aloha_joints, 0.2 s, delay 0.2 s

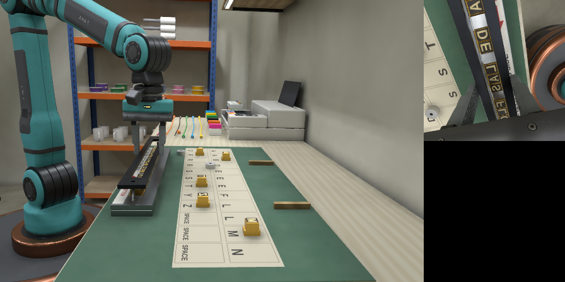R joints 23 -10 123 0 67 -127, 489 -179 73, 0 0 -100, -97 -25 0, 48. Camera 777 -855 263, -19 96 -22, 98 20 3
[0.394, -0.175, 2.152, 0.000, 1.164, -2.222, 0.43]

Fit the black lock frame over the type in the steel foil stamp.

[0.396, -0.168, 2.161, -0.002, 1.148, -2.223, 0.34]
